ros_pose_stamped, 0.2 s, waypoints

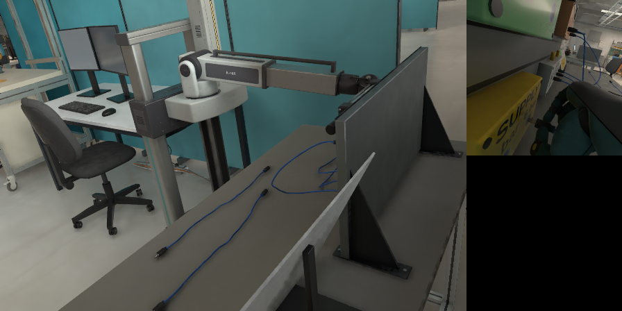R 890 32 56, 49 -16 -86, 13 -96 26, 0, tips 19 36 104, 19 59 104, 7 33 73, -8 30 66, -17 31 58. Base. Camera 1387 -1028 592, -69 59 -42, 69 70 -15
pose: {position: {x: 0.8904, y: 0.0324, z: 0.0560}, orientation: {x: 0.958, y: 0.098, z: 0.246, w: 0.109}}
gripper: {position: 0.0000}
thumb: {thumb_x: 0.0189, thumb_y: 0.0362, thumb_z: 0.1038}
index: {index_x: 0.0191, index_y: 0.0589, index_z: 0.1037}
middle: {middle_x: 0.0068, middle_y: 0.0327, middle_z: 0.0732}
ring: {ring_x: -0.0077, ring_y: 0.0295, ring_z: 0.0656}
little: {little_x: -0.0170, little_y: 0.0308, little_z: 0.0583}
base: {forward: 0.0000, left: 0.0000, turn_left: 0.000}

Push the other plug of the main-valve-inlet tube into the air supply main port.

pose: {position: {x: 0.8937, y: 0.0332, z: 0.0571}, orientation: {x: 0.958, y: 0.099, z: 0.247, w: 0.108}}
thumb: {thumb_x: 0.0188, thumb_y: 0.0381, thumb_z: 0.1021}
index: {index_x: 0.0198, index_y: 0.0550, index_z: 0.1015}
middle: {middle_x: 0.0068, middle_y: 0.0328, middle_z: 0.0734}
ring: {ring_x: -0.0080, ring_y: 0.0297, ring_z: 0.0638}
little: {little_x: -0.0167, little_y: 0.0309, little_z: 0.0591}
